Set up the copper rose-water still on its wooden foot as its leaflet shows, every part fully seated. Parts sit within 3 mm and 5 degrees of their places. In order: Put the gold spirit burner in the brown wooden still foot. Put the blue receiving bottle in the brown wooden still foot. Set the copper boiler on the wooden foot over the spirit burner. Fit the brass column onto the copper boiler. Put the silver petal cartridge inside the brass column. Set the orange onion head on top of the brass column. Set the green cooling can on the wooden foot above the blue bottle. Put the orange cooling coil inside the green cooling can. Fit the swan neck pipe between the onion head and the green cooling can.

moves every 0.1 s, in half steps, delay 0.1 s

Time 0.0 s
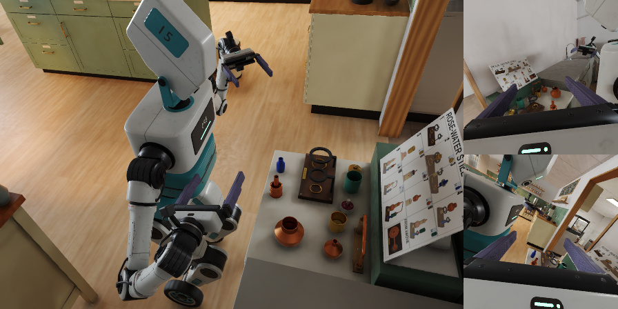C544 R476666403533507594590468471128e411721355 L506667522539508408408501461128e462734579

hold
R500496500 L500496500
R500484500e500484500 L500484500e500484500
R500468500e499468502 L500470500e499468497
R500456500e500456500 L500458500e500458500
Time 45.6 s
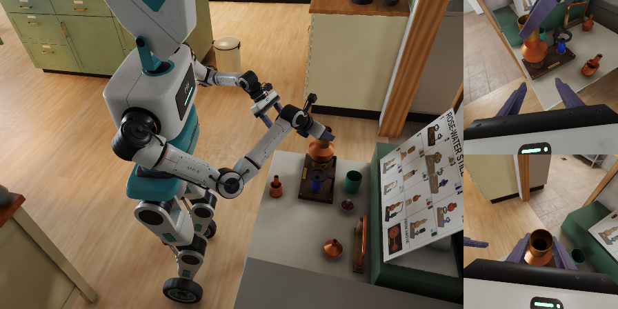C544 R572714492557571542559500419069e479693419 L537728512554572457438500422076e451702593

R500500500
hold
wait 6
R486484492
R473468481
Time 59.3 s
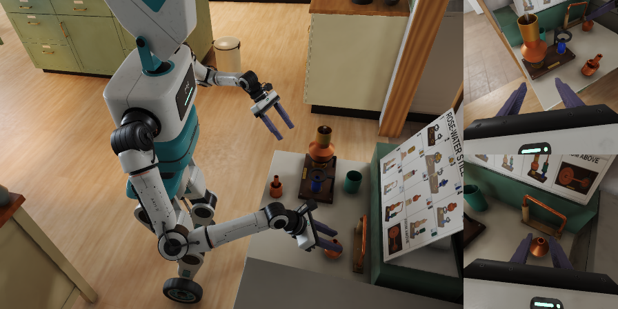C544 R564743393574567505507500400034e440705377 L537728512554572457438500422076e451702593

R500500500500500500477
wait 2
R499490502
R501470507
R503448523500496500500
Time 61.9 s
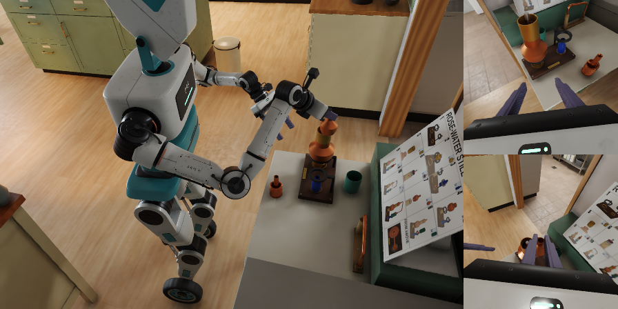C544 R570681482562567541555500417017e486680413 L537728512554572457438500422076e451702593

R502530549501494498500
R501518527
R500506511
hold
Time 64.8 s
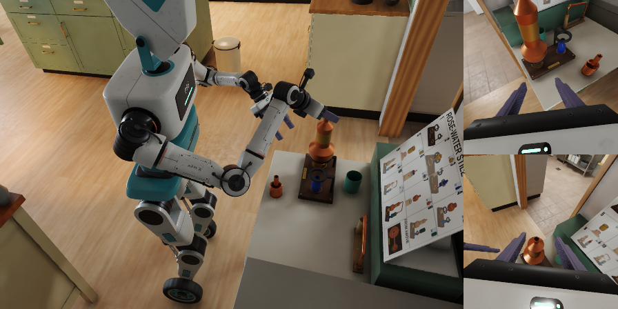C544 R569681485562567541555500416082e486680413 L537728512554572457438500422076e451702593

R549516436498518505500
R555542428498520504500
R551566431498522504500
R544580441498520505500
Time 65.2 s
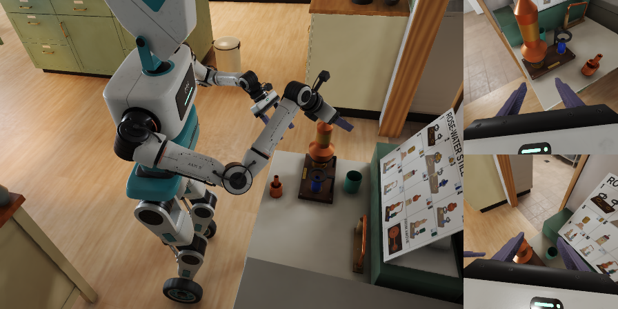C544 R578685472564570532545501411089e486678410 L537728512554572457438500422076e451702593

R532594458498518504500e488522488
R519604472498516504500e483530490
R511608481497514501500e482528492
R508608486497512501500e485522493
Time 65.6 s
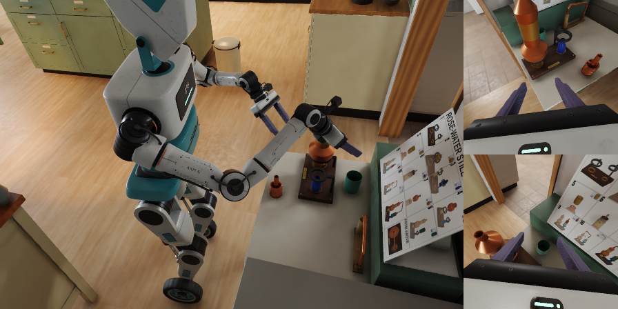C544 R586708462565573522531501405089e483685408 L537728512554572457438500422076e451702593

R508604486499512502500e491514496
R508596486499512502500e494512499
R505570489499508502500
R502546495499506502500
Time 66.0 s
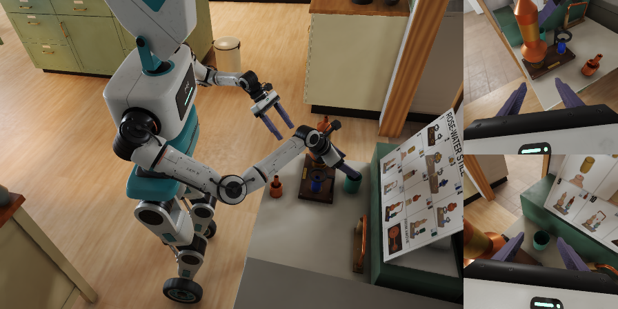C544 R588730459566574515522500402089e481687408 L537728512554572457438500422076e451702593

R501522498
hold
hold
R512518503e507490508
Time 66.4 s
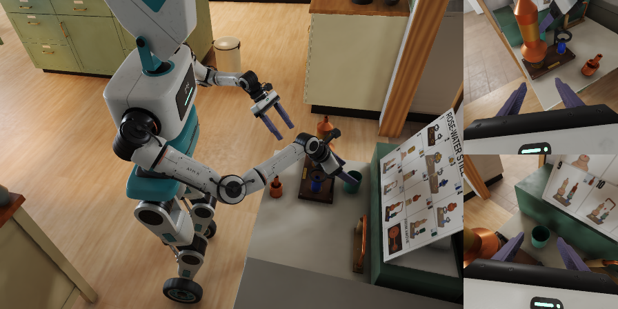C544 R588734458566574513520500402089e481688409 L537728512554572457438500422076e451702593

R526536505e516480523
R536544508
R536544508
R528538506
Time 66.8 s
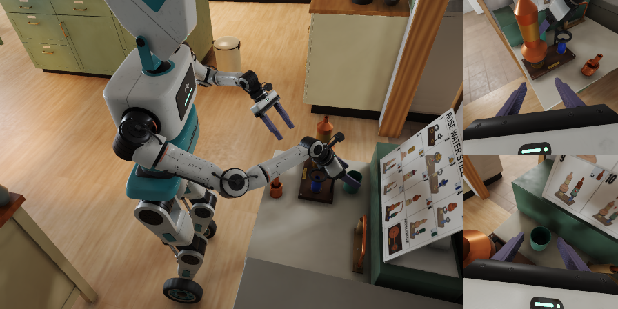C544 R593740459565574513520500402089e483685414 L537728512554572457438500422076e451702593

R520526505
R512512503
R504504502
hold
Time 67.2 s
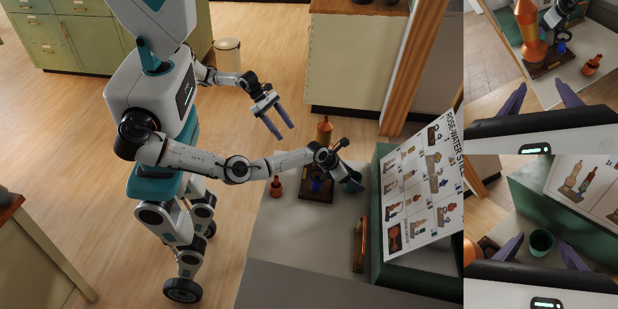C544 R598747460566574513520500402089e486682423 L537728512554572457438500422076e451702593

hold
R500500500500500500460
R500500500500500500460
R500500500500500500460
hold
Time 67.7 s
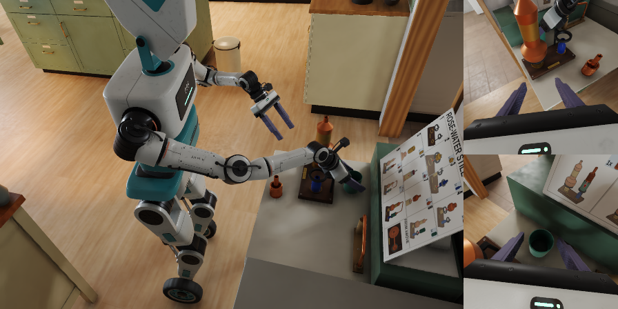C544 R598747460566574513520500402076e485682423 L537728512554572457438500422076e451702593

R500500500500500500460
R500500500500500500460
R500500500500500500490
R500500500500500500490
R498490499500500500490
R498468499500498500500
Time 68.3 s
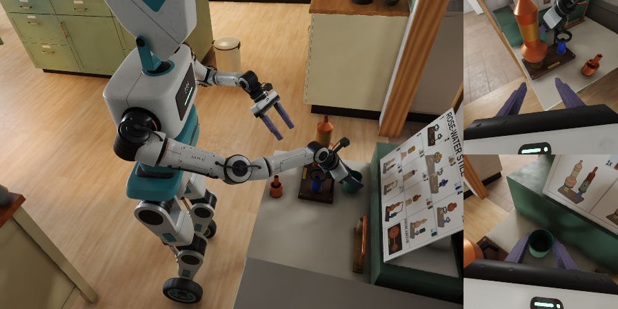C544 R598746460566574513520500402057e485682422 L537728512554572457438500422076e451702593

R496440500500494500500
R488416501500490500500
R484402502500486500500
R481396503502484501500
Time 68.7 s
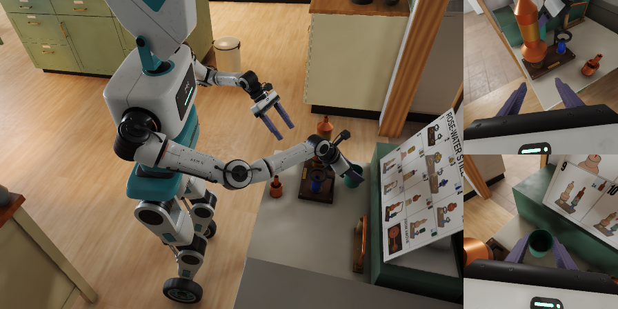C544 R596732460565574516525499403057e486680412 L537728512554572457438500422076e451702593

R478404501502482501500
R470420498500480500500
R464446492500482500500
R461472489500482500500
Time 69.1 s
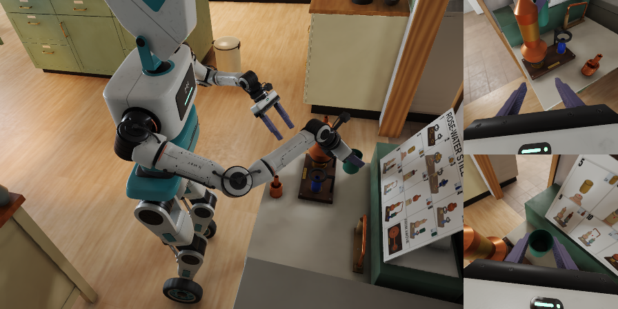C544 R590714460562574525538500408057e485676402 L537728512554572457438500422076e451702593

R450494488502482501500
R434506490502480501500
R420512497500480500500
R413518507500482500500
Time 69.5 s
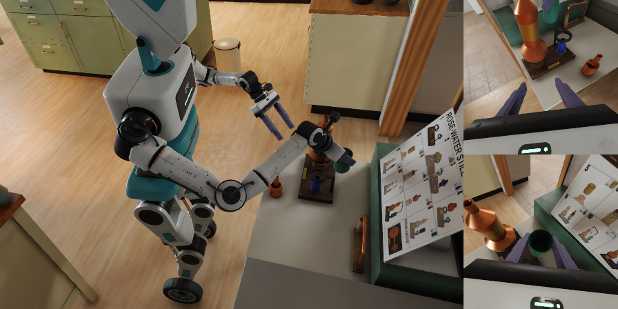C544 R578713458558574534550500414057e478681390 L537728512554572457437500422076e451702593

R424520514499486502500
R444516512499492502500
R467510509502494501500
R485504504
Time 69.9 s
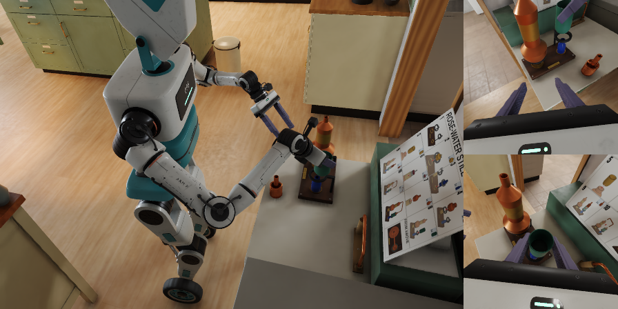C544 R563716460555574538558499418057e472685384 L537728512554572457438500422076e451702593

hold
hold
hold
R503508499
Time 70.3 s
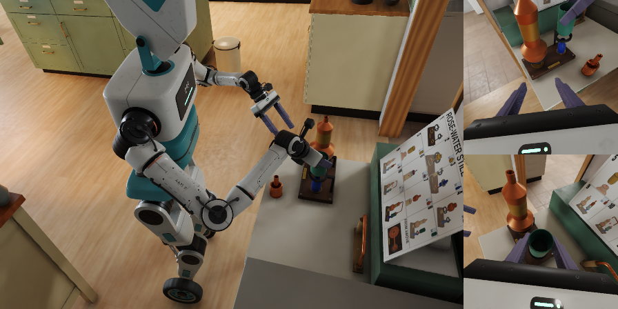C544 R562716460554574539559500419057e472685384 L537728512554572457438500422076e451702593

R503516499498500499500
R500518500
R500516500
R500516500
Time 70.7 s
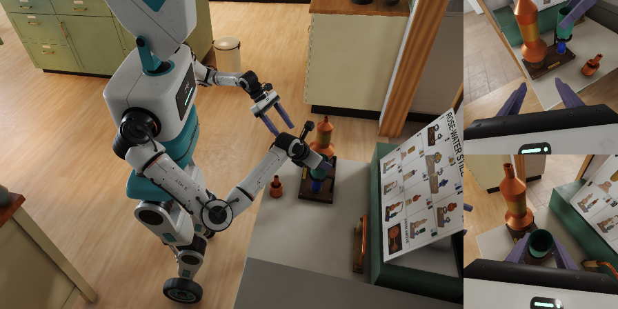C544 R563720460555574539559499419057e471686384 L537728512554572457438500422076e451702593

R500514500
R500508500
R500502500
hold
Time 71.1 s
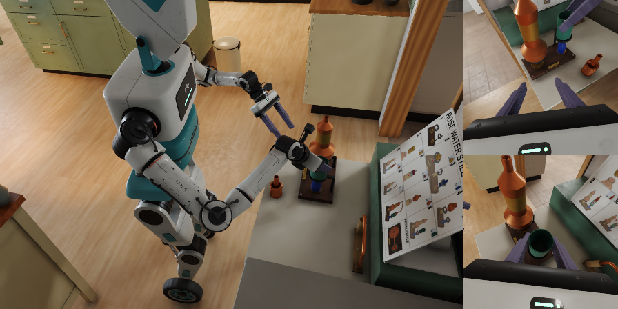C544 R563722460554574539559499419057e471687385 L537728512554572457438500422076e451702593

hold
R500502500500500500521
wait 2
R500500500
hold
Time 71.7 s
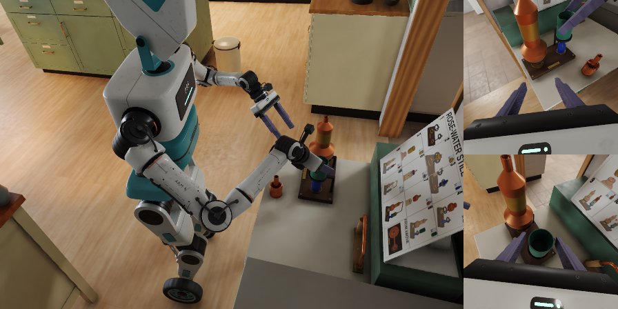C544 R563722460554574539559499419078e471687385 L537728512554572457438500422076e451702593

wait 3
R489484491
R475466482
R465456475
R458454472
